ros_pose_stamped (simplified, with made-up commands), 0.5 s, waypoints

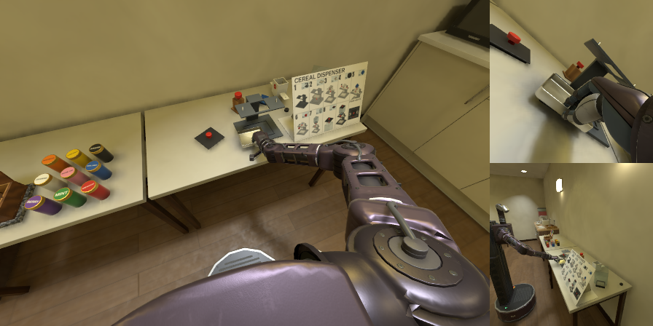R 621 -204 38, 42 1 -91, 90 2 42, 1, tips 13 32 105, 21 44 106, 6 45 105, -8 34 56, -18 33 50. Base. Camera 120 -21 643, 54 -14 -83, -25 -97 0
pose: {position: {x: 0.6206, y: -0.2039, z: 0.0382}, orientation: {x: 0.682, y: 0.698, z: 0.156, w: 0.152}}
gripper: {position: 0.0007}
thumb: {thumb_x: 0.0126, thumb_y: 0.0315, thumb_z: 0.1051}
index: {index_x: 0.0206, index_y: 0.0444, index_z: 0.1060}
middle: {middle_x: 0.0057, middle_y: 0.0453, middle_z: 0.1054}
ring: {ring_x: -0.0084, ring_y: 0.0339, ring_z: 0.0556}
little: {little_x: -0.0180, little_y: 0.0327, little_z: 0.0498}
base: {forward: 0.0000, left: 0.0000, turn_left: 0.000}

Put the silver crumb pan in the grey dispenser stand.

pose: {position: {x: 0.6330, y: -0.2173, z: 0.0590}, orientation: {x: 0.681, y: 0.698, z: 0.157, w: 0.157}}
gripper: {position: 0.0000}
thumb: {thumb_x: 0.0179, thumb_y: 0.0662, thumb_z: 0.0843}
index: {index_x: 0.0154, index_y: 0.0259, index_z: 0.0949}
middle: {middle_x: 0.0035, middle_y: 0.0246, middle_z: 0.0922}
ring: {ring_x: -0.0083, ring_y: 0.0338, ring_z: 0.0515}
little: {little_x: -0.0170, little_y: 0.0338, little_z: 0.0463}
base: {forward: -0.0003, left: 0.0004, turn_left: 0.000}
